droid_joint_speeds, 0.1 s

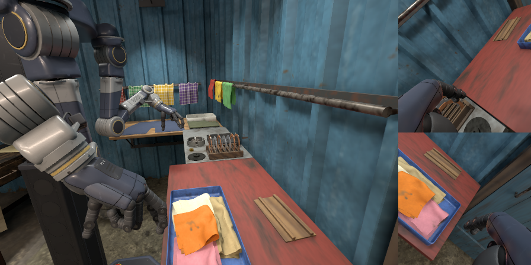R joints 25 2 47 120 32 -111 -63, 247 -407 1043, -9 -1 -100, 99 9 -9, 96, tips 15 -12 123, 24 106 124, 7 106 125, -10 40 66, -22 39 59. L joints 55 -9 8 117 49 -101 -74, 303 324 1023, 16 -8 -98, -89 41 -18, 96, tips 15 12 123, 24 -103 125, 7 -106 126, -10 -40 66, -21 -39 60. Torso joints 766. Base. Camera 359 -689 1290, 8 95 -29, 99 -10 -5

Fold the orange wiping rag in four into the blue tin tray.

done
